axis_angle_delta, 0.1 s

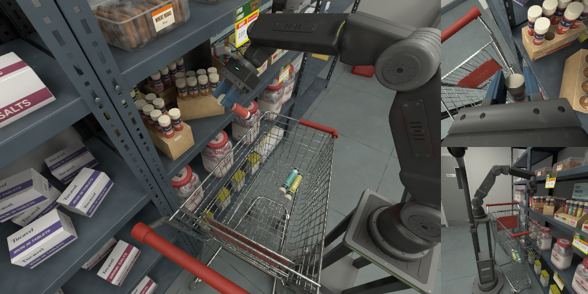R 533 15 1109, 25 73 -64, 94 -33 0, 32. Camera 215 395 1505, 42 -47 -78, -79 -62 -5

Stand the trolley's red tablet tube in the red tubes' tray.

position: 0.0 0.0 0.0; gripper: 0.0
